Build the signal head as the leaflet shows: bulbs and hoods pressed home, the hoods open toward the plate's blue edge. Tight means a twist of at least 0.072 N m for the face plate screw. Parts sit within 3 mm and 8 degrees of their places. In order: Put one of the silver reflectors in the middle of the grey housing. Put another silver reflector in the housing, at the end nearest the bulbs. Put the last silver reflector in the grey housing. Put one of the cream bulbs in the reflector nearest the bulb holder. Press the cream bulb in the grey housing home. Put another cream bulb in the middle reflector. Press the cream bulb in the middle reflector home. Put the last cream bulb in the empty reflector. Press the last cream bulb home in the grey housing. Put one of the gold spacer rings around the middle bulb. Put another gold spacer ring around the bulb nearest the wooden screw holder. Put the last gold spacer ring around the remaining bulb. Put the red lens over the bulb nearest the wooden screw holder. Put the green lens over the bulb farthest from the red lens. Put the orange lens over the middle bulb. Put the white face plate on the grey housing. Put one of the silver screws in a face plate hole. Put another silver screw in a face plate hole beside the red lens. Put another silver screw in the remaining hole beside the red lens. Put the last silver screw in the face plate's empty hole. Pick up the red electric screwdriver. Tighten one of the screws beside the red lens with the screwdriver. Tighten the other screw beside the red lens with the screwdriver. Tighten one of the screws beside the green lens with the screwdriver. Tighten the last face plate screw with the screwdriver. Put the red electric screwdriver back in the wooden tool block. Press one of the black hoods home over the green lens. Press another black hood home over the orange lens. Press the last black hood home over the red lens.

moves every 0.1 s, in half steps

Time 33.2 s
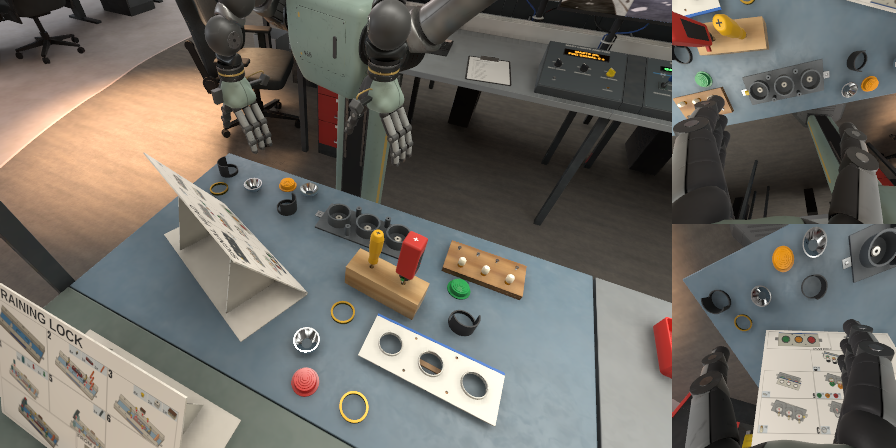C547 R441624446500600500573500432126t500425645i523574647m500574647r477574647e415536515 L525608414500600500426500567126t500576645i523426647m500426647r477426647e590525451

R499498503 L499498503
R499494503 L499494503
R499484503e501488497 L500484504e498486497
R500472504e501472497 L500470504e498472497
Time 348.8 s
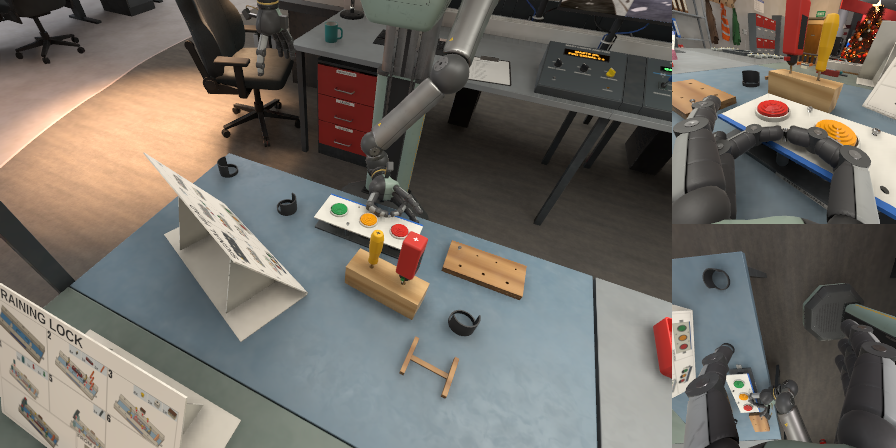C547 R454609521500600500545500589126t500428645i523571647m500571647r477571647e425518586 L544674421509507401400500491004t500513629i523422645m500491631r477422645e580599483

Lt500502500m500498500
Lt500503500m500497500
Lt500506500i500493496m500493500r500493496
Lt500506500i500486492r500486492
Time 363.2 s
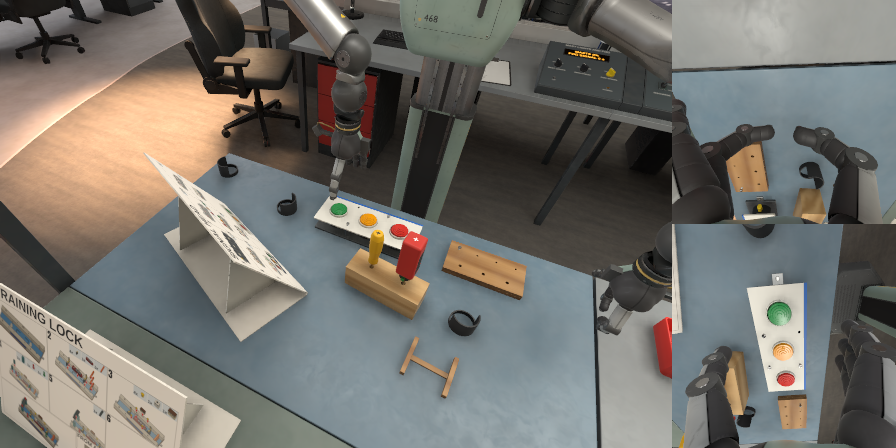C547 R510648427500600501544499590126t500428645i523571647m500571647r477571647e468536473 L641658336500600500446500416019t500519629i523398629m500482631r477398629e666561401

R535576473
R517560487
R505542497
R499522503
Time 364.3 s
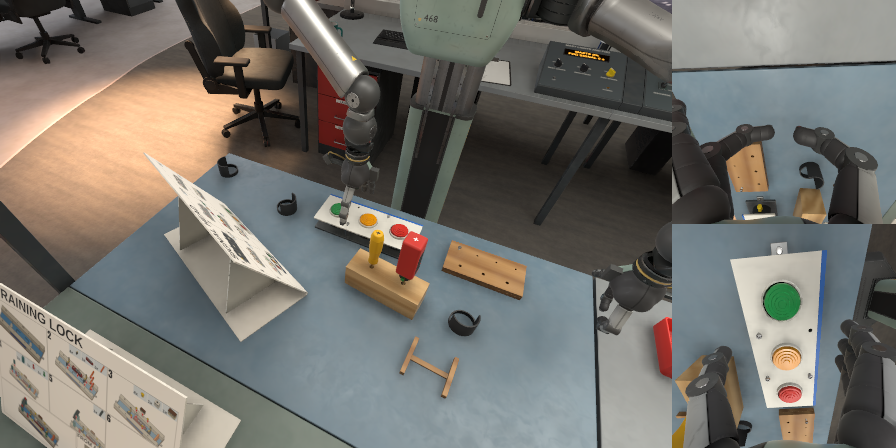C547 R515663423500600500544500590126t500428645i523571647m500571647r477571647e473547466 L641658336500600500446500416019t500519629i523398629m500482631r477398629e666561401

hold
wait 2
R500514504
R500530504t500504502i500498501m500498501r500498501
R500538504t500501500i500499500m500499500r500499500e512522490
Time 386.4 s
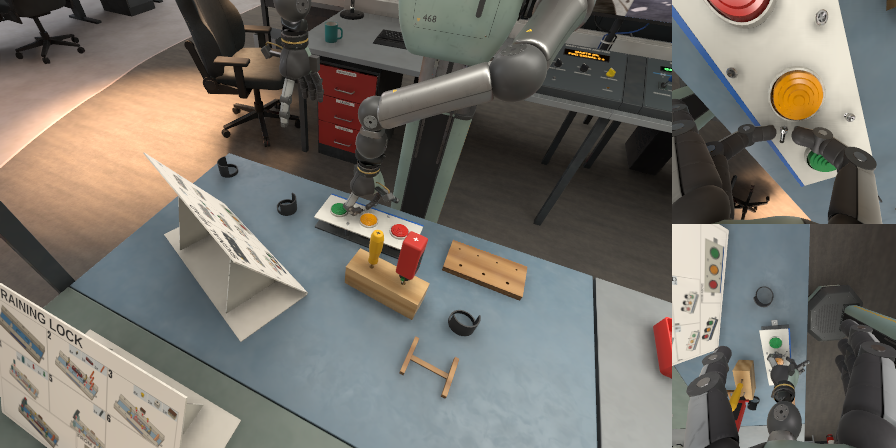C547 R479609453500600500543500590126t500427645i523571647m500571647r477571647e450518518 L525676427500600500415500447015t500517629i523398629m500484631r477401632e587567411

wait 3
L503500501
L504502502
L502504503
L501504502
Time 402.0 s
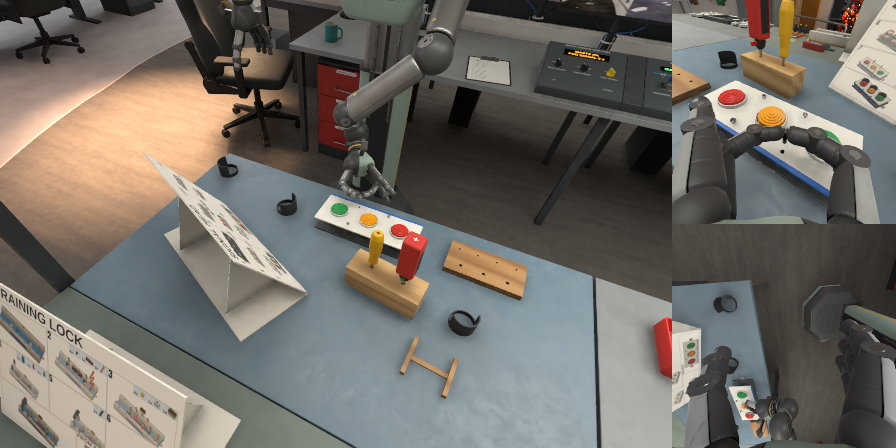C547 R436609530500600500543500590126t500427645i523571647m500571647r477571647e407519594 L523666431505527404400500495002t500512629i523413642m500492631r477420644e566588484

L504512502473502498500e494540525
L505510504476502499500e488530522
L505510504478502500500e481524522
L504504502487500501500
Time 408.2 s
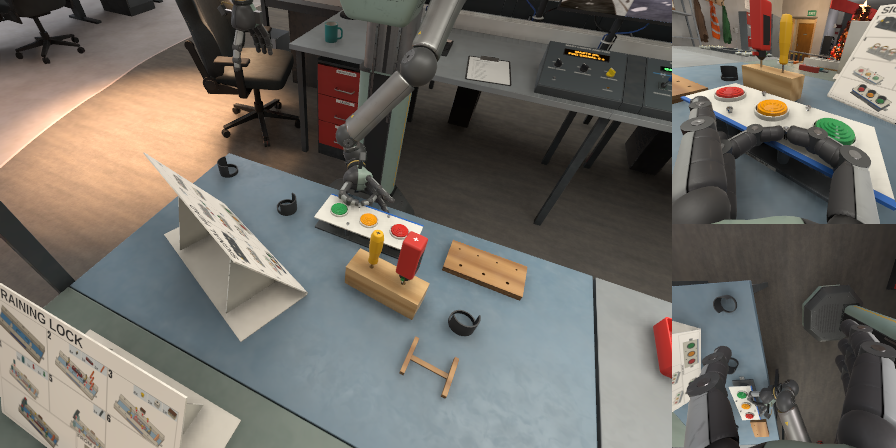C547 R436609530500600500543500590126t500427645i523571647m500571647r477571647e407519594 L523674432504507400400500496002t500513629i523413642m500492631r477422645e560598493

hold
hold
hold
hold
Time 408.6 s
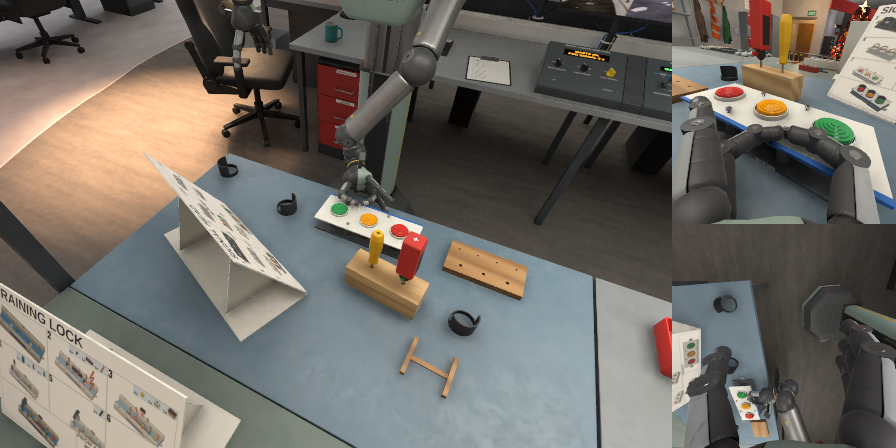C547 R436609530500600500543500590126t500427645i523571647m500571647r477571647e407519594 L523674432504507400400500496002t500513629i523413642m500492631r477422645e560598493

hold
hold
L503496501
hold
L503496501
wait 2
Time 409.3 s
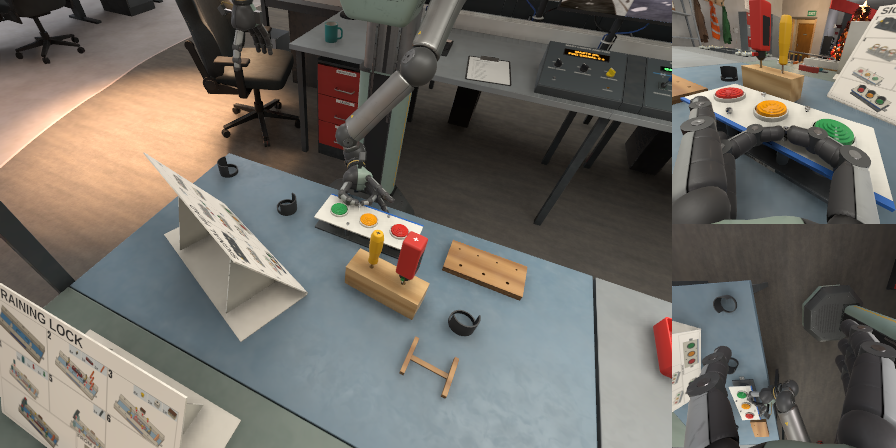C547 R436609530500600500543500590126t500427645i523571647m500571647r477571647e407519594 L523674431504507400400500496002t500513629i523413642m500492631r477422645e560598493

L503498501t500496498m500505497
hold
hold
hold
hold
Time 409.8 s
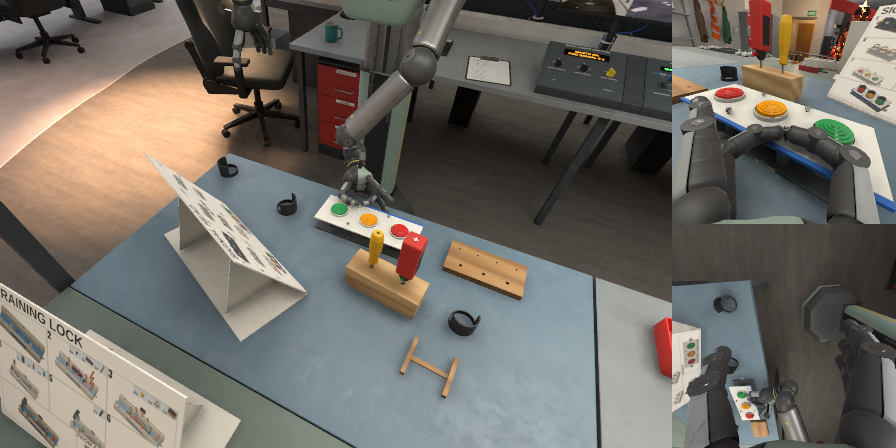C547 R436609530500600500543500590126t500427645i523571647m500571647r477571647e407519594 L523674431504507400400500496002t500512629i523413642m500492631r477422645e560598493

hold
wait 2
L503500501
L503502501
hold
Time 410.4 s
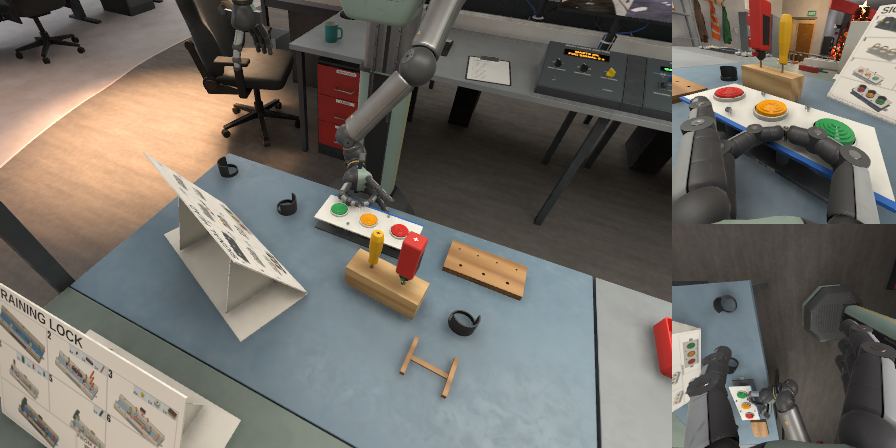C547 R436609530500600500543500590126t500427645i523571647m500571647r477571647e407519594 L523674431504507400400500496002t500512629i523413642m500492631r477422645e559598493

L504500502
hold
hold
hold
hold
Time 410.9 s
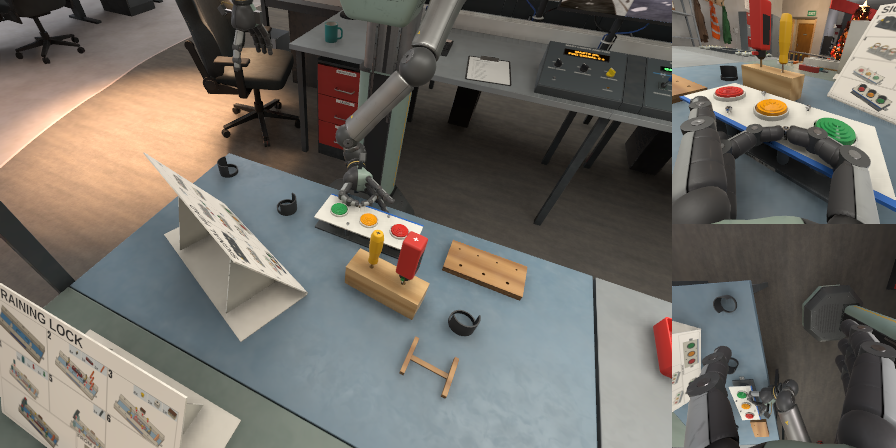C547 R436609530500600500543500590126t500427645i523571647m500571647r477571647e407519594 L523674431504507400400500496002t500512629i523413642m500492631r477422645e559598493

hold
hold
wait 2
Lt500498498i500499499m500503498
Lt500499500i500499500m500501500
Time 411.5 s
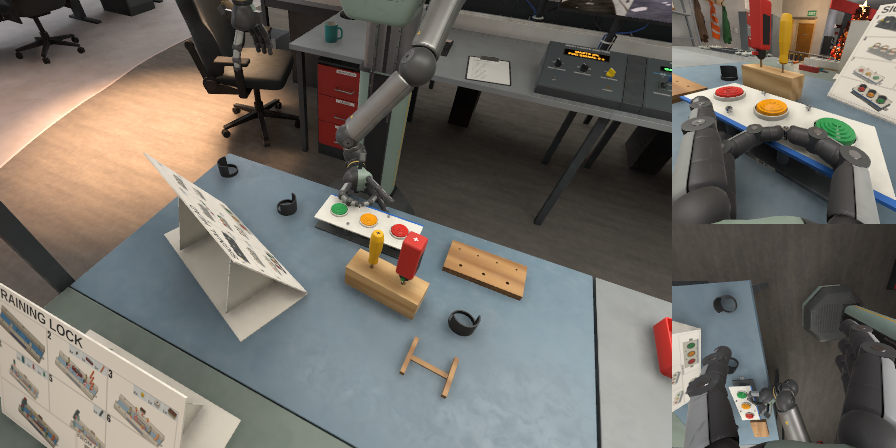C547 R436609530500600500543500590126t500427645i523571647m500571647r477571647e407519594 L523674431504507400400500496002t500512629i523415642m500492631r477422645e559598493

Lt500501500m500499500
hold
Lt500502500m500498500
Lt500504500i500494496m500495500r500492496
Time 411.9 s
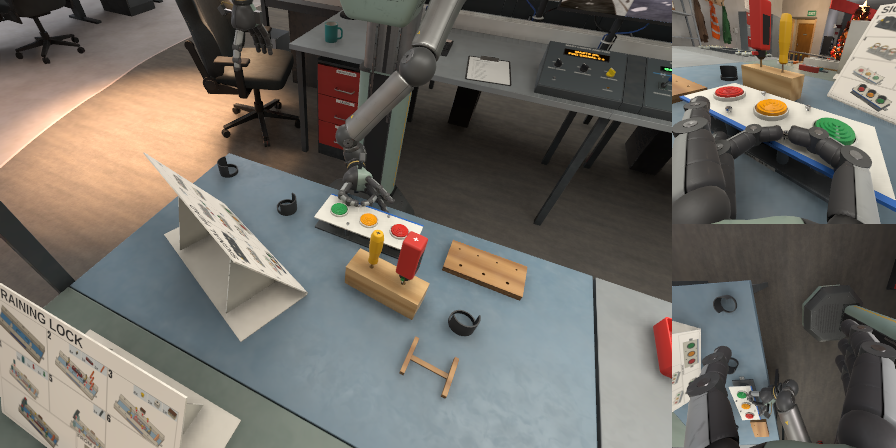C547 R436609530500600500543500590126t500427645i523571647m500571647r477571647e407519594 L523674431504507400400500496004t500514629i523413641m500491631r477422645e559598493

Lt500504500i500491494m500494500r500488494
Lr500489494
Lt500501500i500493494r500489494
Lm500499500r500492495
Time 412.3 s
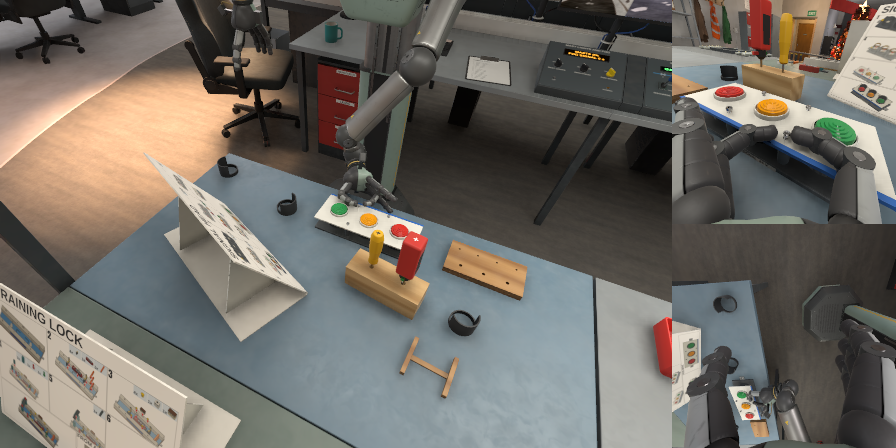C547 R436609530500600500543500590126t500427645i523571647m500571647r477571647e407519594 L523674431504507400400500496013t500517629i523405635m500486631r477408637e560598493

L501498502r500494496
hold
hold
Lt500501500i500496497
hold
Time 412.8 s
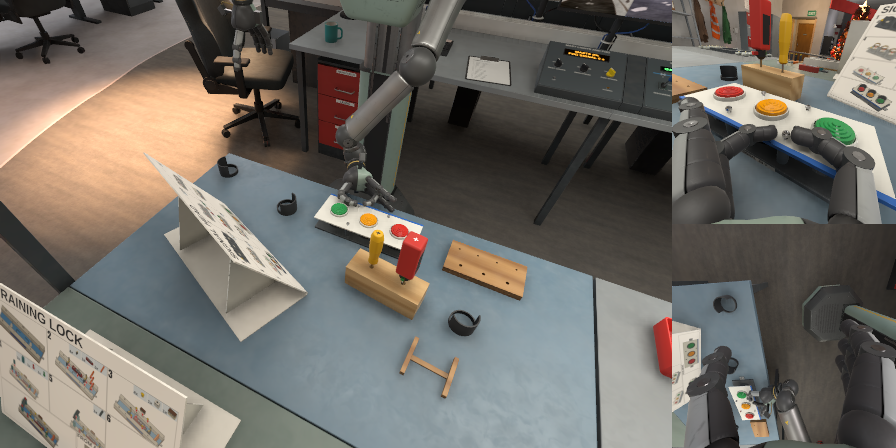C547 R436609530500600500543500590126t500427645i523571647m500571647r477571647e407519594 L523674431504507400400500496013t500516629i523406637m500485631r477404635e559598493

hold
L503492501t500504500i500496496m500497500r500497498
L503486501i500496496r500496496
L503480501t500502500r500495496
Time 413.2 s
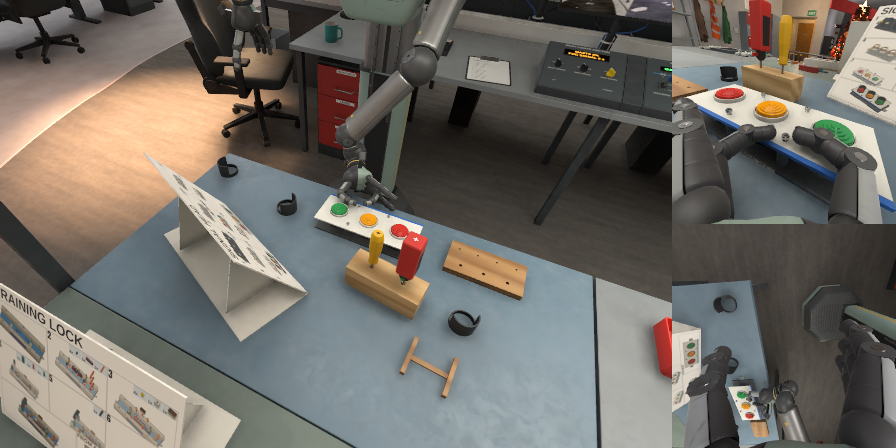C547 R436609530500600500543500590126t500427645i523571647m500571647r477571647e407519594 L523673431504507400400500496017t500519629i523403634m500484631r477402633e560598492

L504476502502500499500i500495495
L506468501509500499500i500494495r500497498
L504462502515500502500r500499499
L503468501521500503500e543464463
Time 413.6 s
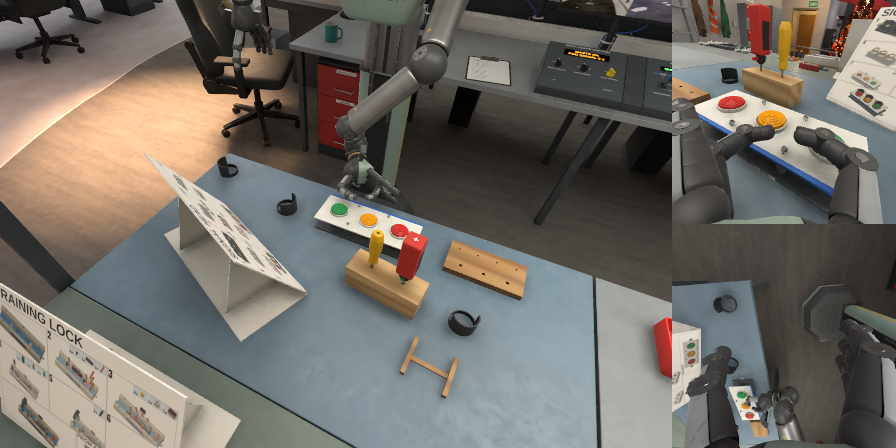C547 R436609530500600500543500590126t500427645i523571647m500571647r477571647e407519594 L523668431504512401400500496019t500520629i523401633m500483631r477398629e566594487

L503478501524500501500e540462465
L502482499527500502500r500498498e535460473
L500482500527500502500e527460476
L500482500530500502500
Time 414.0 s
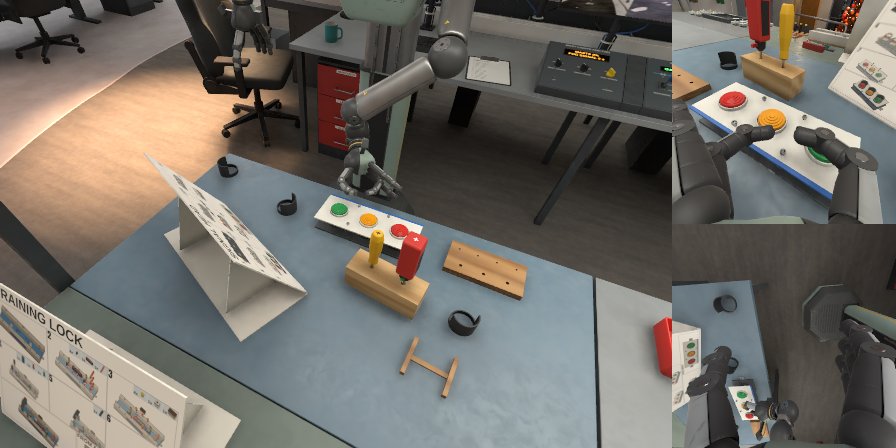C547 R436609530500600500543500590126t500427645i523571647m500571647r477571647e407519595 L523664431504533406400500495019t500520629i523398630m500483631r477400631e575586480

L500484500532498501500r500497497
L500484500532498501500
L502484499534500502500
L502484499535500504500
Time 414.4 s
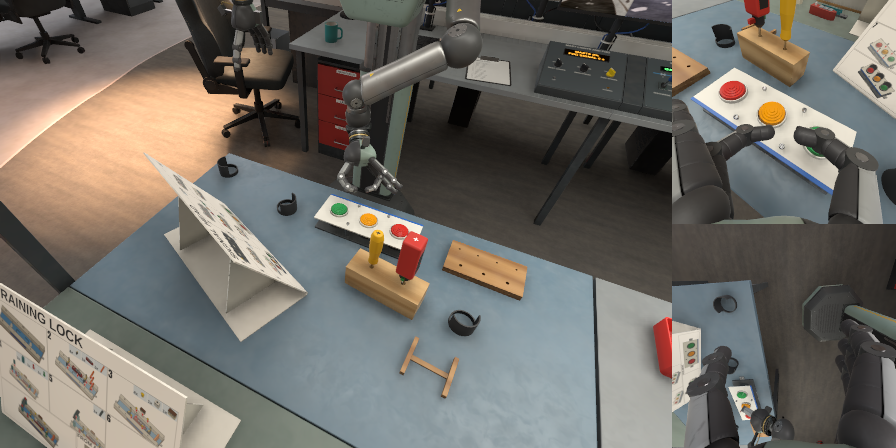C547 R436609530500600500543500590126t500427645i523571647m500571647r477571647e407519595 L523661431505555417400500494019t500520629i523398630m500483631r477400631e580577476

L502484499535498504500e519454485
L500484500537498502500e516458488
L500486500537500502500
L502488499537500502500
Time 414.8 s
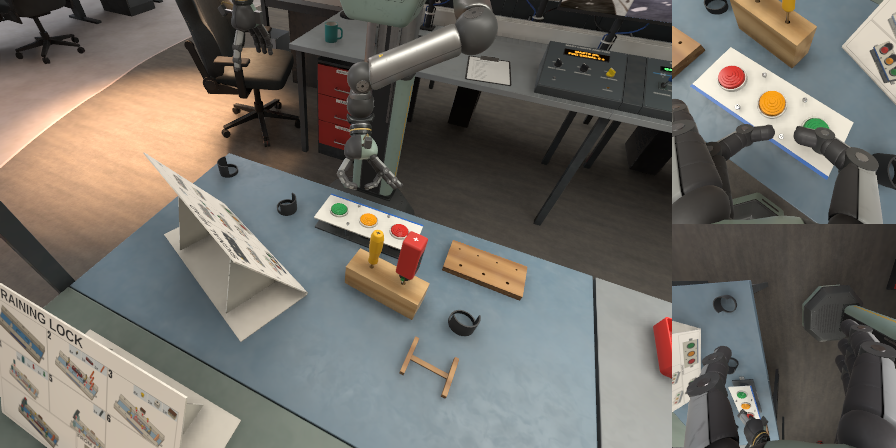C547 R436609530500600500543500590126t500427645i523571647m500571647r477571647e407519595 L523659431504576435400500493019t500520629i523398630m500483631r477400631e585568473

L502490499534500502500
L502490499534500502500
L502492499535498504500
L502492499533498503500
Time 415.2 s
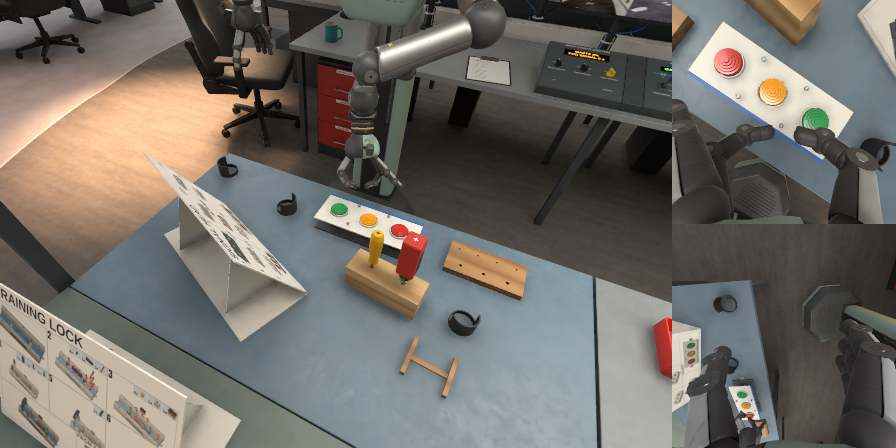C547 R436609530500600500543500590126t500427645i523571647m500571647r477571647e407519595 L523657431503591458400500492019t500520629i523398630m500483631r477400631e588565472

L503494501533500503500
L503496501531500504500
L503496501528500503500
L503496501527500502500
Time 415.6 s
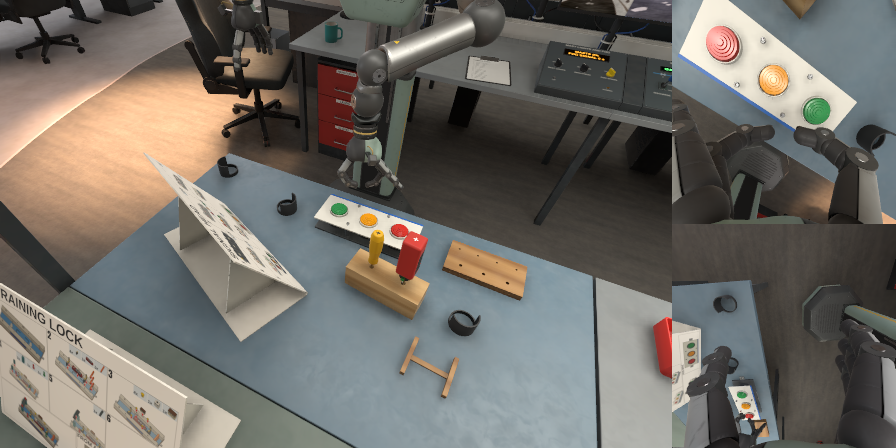C547 R436609530500600500543500590126t500427645i523571647m500571647r477571647e407519595 L523657431501598480400500492019t500520629i523398630m500483631r477400631e586564472

L500496500525498503500
L501498502524498501500e460490504
L501500502520500502500
L502496499511500502500
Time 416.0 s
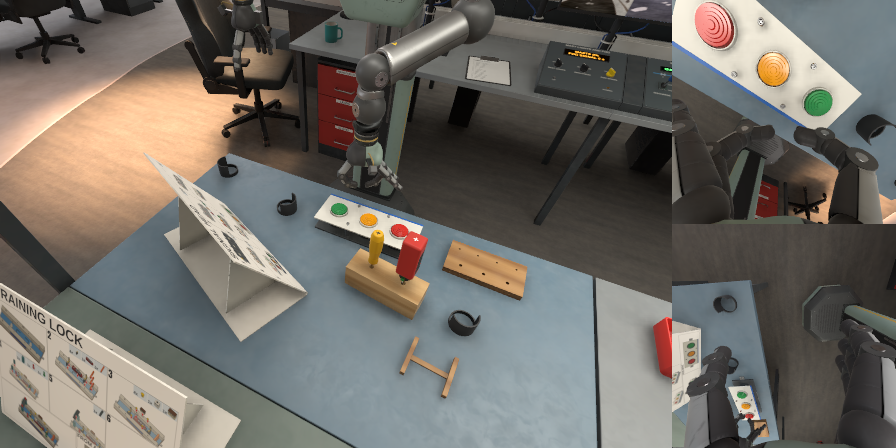C547 R436609530500600500543500590126t500427645i523571647m500571647r477571647e407519595 L522657431500600498400500491019t500520629i523398630m500483631r477400631e579562473

L504498502
hold
hold
L504478502e493478497
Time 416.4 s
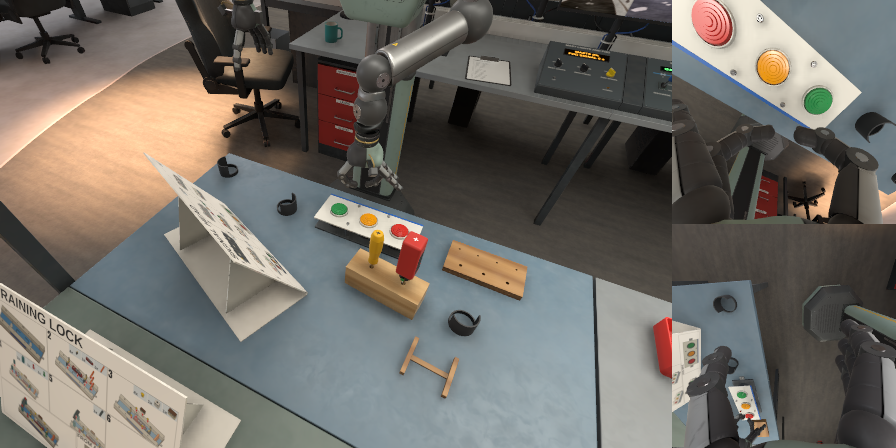C547 R436609530500600500543500590126t500427645i523571647m500571647r477571647e407519595 L522656431500600500400499491019t500520629i523398630m500483631r477400631e579562473

L501454502e495454496
L501426502e500436496
L502406503e500420500
L504386502e496398505
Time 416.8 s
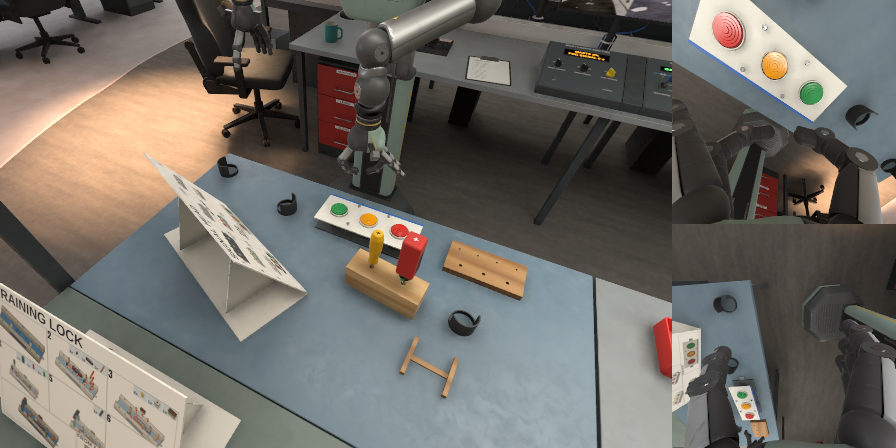C547 R436609530500600500543500590126t500427645i523571647m500571647r477571647e407519595 L522642431499600499400499491019t500520629i523398630m500483631r477400631e581548472

L503382505502502499500e490392514
L503388505e487408517
L502404503e487422520
L503430501
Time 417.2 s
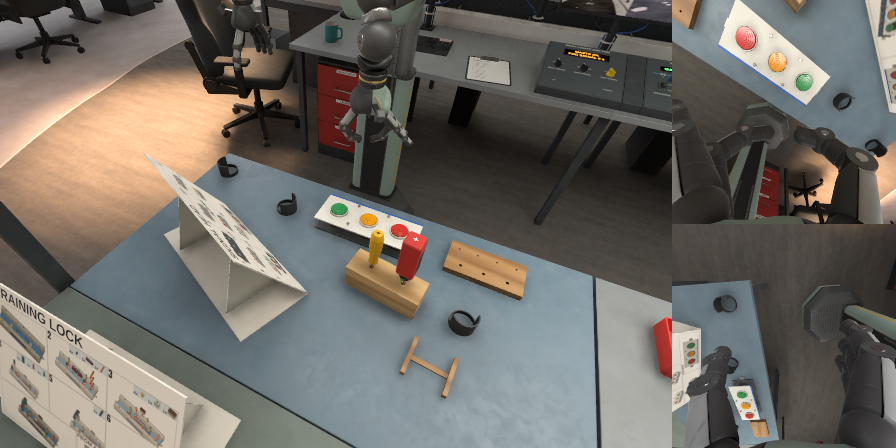C547 R436609530500600500543500590126t500427645i523571647m500571647r477571647e407519595 L522620432499600500400499491019t500520629i523398630m500483631r477400631e581527475

L503452501
L503476501
hold
hold
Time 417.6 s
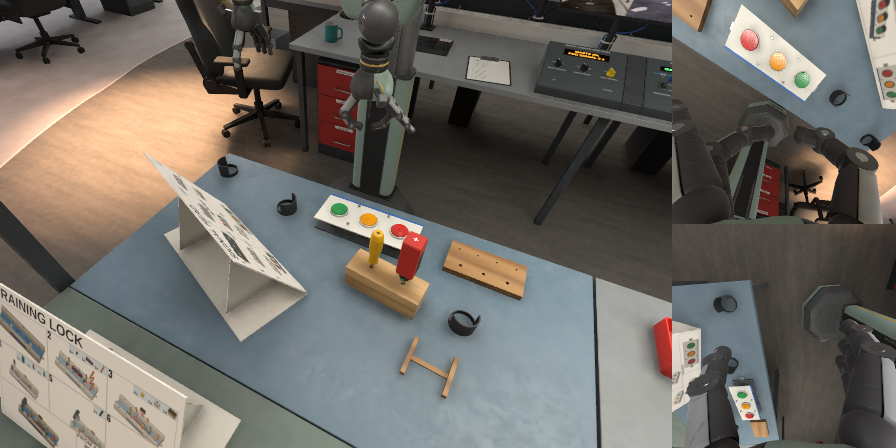C547 R436609530500600500543500590126t500427645i523571647m500571647r477571647e407519594 L522611431500600500400500491019t500520629i523398630m500483631r477400631e580523477

hold
L502498503
Lt500506507i500504503m500493506r500501501
Lt500523516i500513509m500476515r500509507
Lt500541518i500520513m500456517r500518512
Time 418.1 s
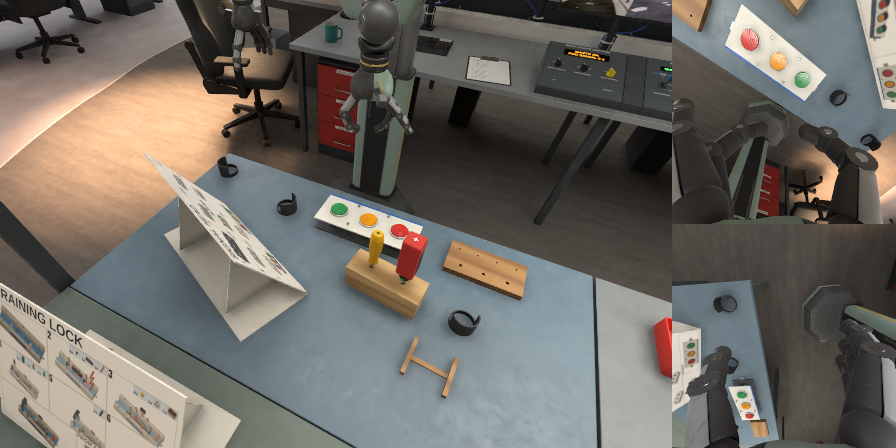C547 R436609530500600500543500590126t500427645i523571647m500571647r477571647e407519595 L522611431500600500400500491044t500530640i523406635m500469642r477404635e580523477

Lt500546510i500523513m500452509r500523513
Lt500535503i500517509r500518509
Lt500523497m500483497
hold
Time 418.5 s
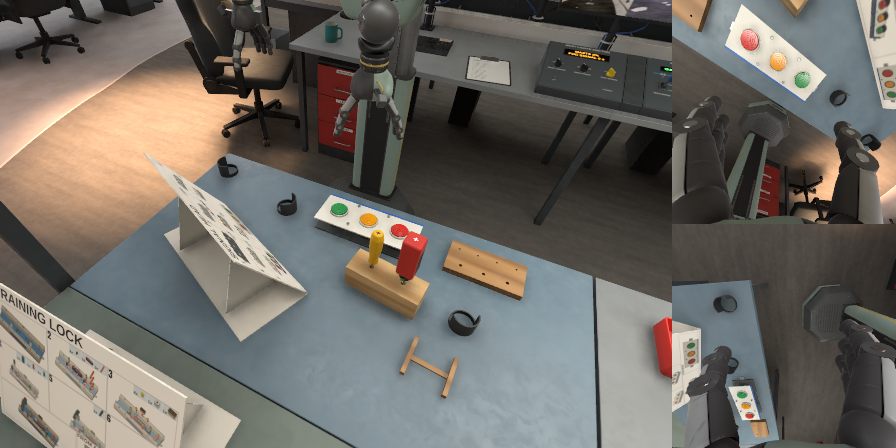C547 R436609530500600500543500590126t500427645i523571647m500571647r477571647e407519595 L522611431500600500400500491126t500572646i523425646m500428647r477425646e580523477

Lr500502501
Lm500499500
B503504500
B508512500
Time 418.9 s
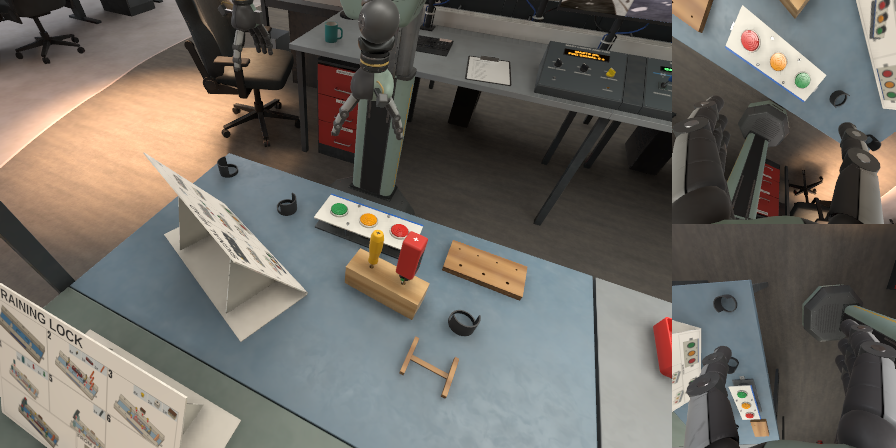C547 R436609529501600500543500590126t500427645i523571647m500571647r477571647e407519594 L523611431500600500400500491126t500576645i523425646m500426646r477426647e580523476

B515522500
B520530500
B525537500
L508502497 B529544500
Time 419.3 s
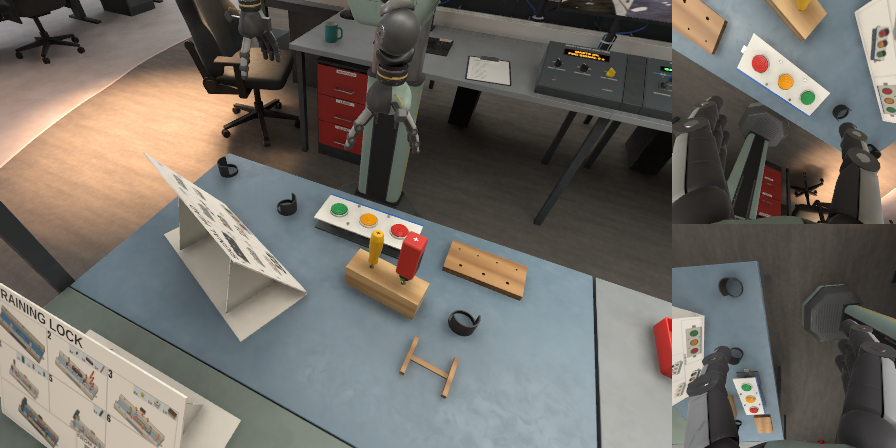C547 R445609513500600500543500590126t500427645i523571647m500571647r477571647e415518580 L532612415500600500400500491126t500576645i523425646m500426647r477426647e588523463

B533549500
B535552500
B536553500
B537554500
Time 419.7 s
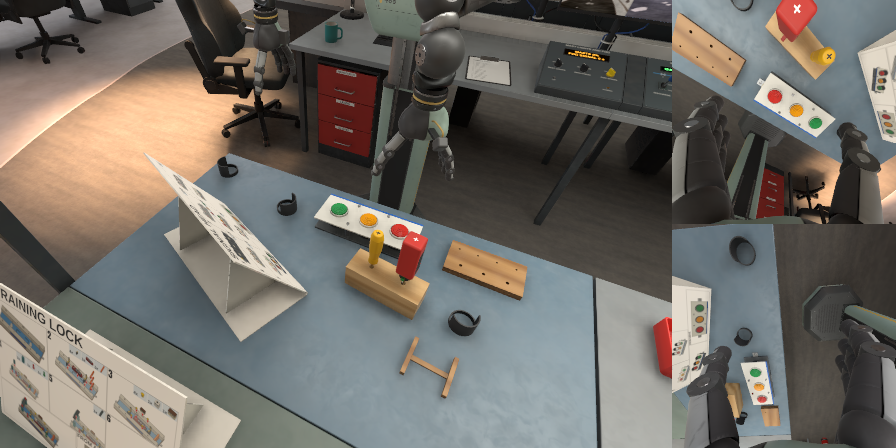C547 R459609490500600500543500590126t500427645i523571647m500571647r477571647e428519557 L546611391500600500400500491126t500576645i523425646m500426647r477426647e602523439

B536553500
B534551500
B532547500
B528542500
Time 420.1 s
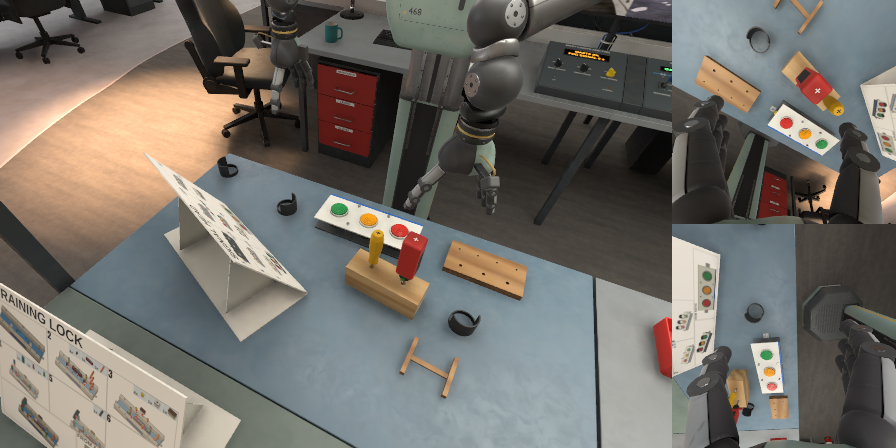C547 R473609466500600500543500590126t500427645i523571647m500571647r477571647e442519534 L560612368499600500400500491126t500576645i523425646m500426647r477426647e616523416

B524536500
B519528500
B514520500
B508512500
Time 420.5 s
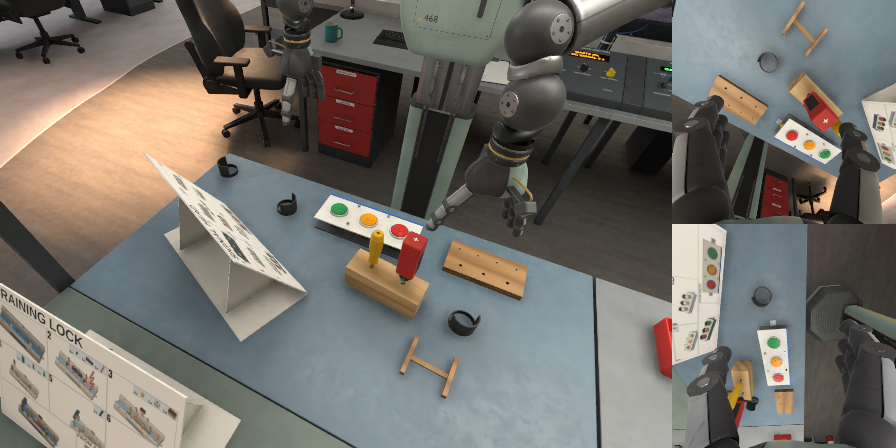C547 R480609455500600500543500590126t500427645i523571647m500571647r477571647e450519520 L567612356499600500400499491126t500576645i523425646m500426647r477426647e624523402

hold
hold
L483500513500486500500t500498500i500502500m500501500r500501500e478504502 B500500500
L466508514500468500500t500495500i500505500m500505500r500505500e460506504
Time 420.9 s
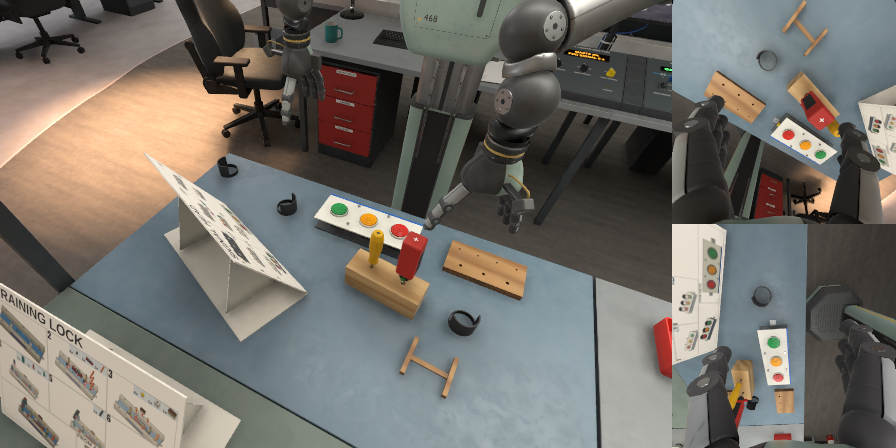C547 R480609455500600500544500590126t500427645i523571647m500571647r477571647e450519519 L564612358500600500401500484126t500575645i523427647m500427647r477427647e623523401

L454514513500450500500t500492500i500508500m500508500r500508500e450516503
L447516517500434500500t500490500i500510500m500510500r500510500e447518505
L441518523500424500500t500489500i500510500m500510500r500510500e442518509
L442518525500424500500t500491500i500511500m500511500r500510500e438520511
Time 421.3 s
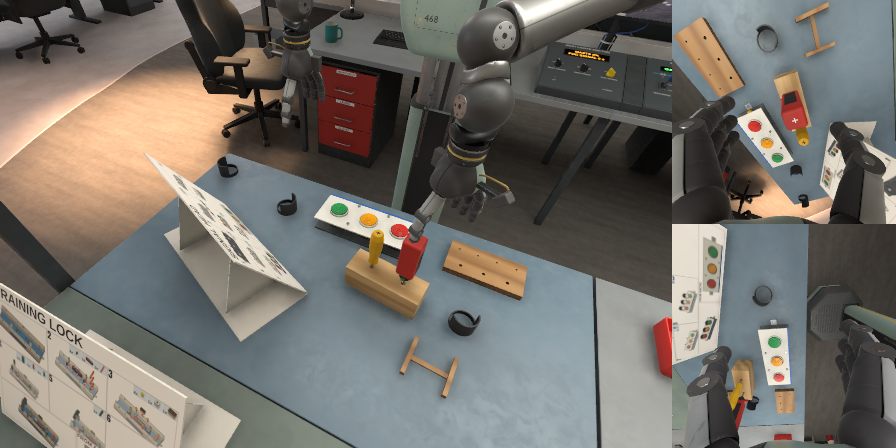C547 R480609454500600500543500590126t500427645i523571647m500571647r477571647e451519519 L552616361500600500422500438106t500563645i523439647m500439647r477439647e613525403

L450522525500434500500t500493500i500511500m500511500r500510500e445522511
L460526519500450500500t500494500i500511500m500511500r500510500e456526509
L480530510500472500500t500494500i500511500m500511500r500510500
L497532502t500493500i500511500m500511500r500510500
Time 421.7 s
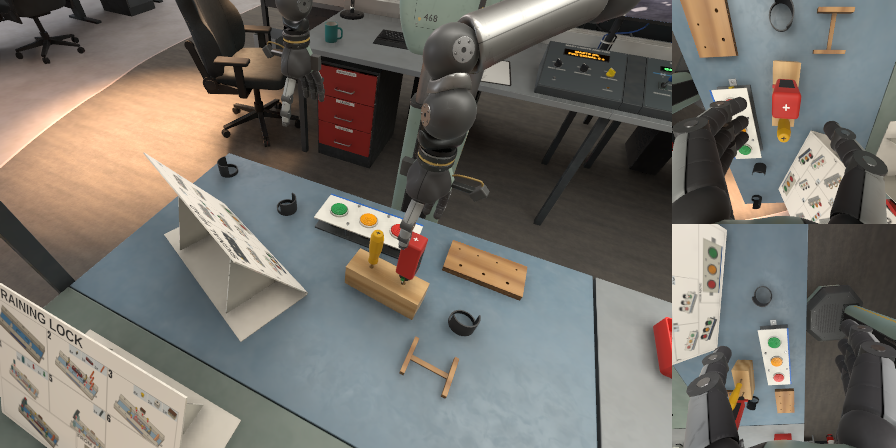C547 R479609454500600500544500590126t500427645i523571647m500571647r477571647e451518519 L544621364501600500444500417089t500557645i523450647m500450647r477449647e604530404

L504522500501498502500t500492500i500505500m500504500r500510500
Lt500491500i500505500m500505500r500504500
Lt500491500i500504500m500504500r500504500
Lt500494500i500500499m500500499r500500499
